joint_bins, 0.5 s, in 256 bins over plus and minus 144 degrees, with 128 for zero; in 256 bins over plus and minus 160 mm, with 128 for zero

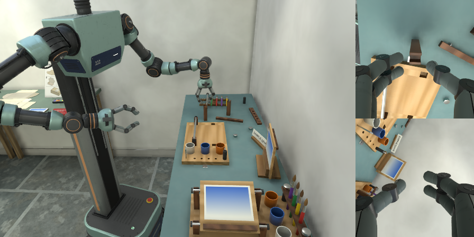R joints -55 62 135 -156 -12 159, 345 -182 310, 70 69 -19, -23 47 85, 26, tips 0 -22 146, 12 21 147, -12 21 147. L joints 13 28 87 28 -100 -157, 480 407 141, 0 0 -100, 91 42 0, 33, tips 0 26 146, 12 -25 147, -12 -24 147. Torso joints 865. Base. Camera 843 -909 767, -34 81 -48, 93 36 -6

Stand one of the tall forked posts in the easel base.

128 128 128 128 128 128 52 128 128 128 128 128 128 128 128 128 128 126 123 126 133 125 66 128 128 128 128 128 128 128 128 128 128 128 128 128
